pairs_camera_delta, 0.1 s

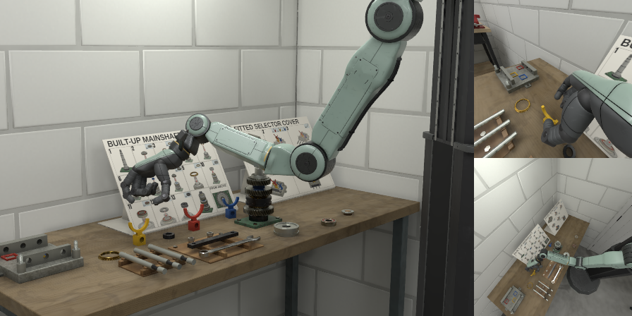R -255 123 1745, -13 94 -30, -96 -4 27, 34, tips 21 20 134, 21 93 136, 8 52 90, -13 48 80. Base. Camera 1362, 0 -98 -17

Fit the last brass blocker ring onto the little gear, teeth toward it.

position x=-37 y=+33 z=-22 rotation rx=+1.0 ry=-5.0 rz=-0.4 grip=+1 thumb thumb_x=+0 thumb_y=+0 thumb_z=+0 index index_x=+0 index_y=+0 index_z=+0 middle middle_x=+0 middle_y=+0 middle_z=+0 ring ring_x=+0 ring_y=+1 ring_z=+0 | base forward=+0 left=+0 turn_left=+0.0
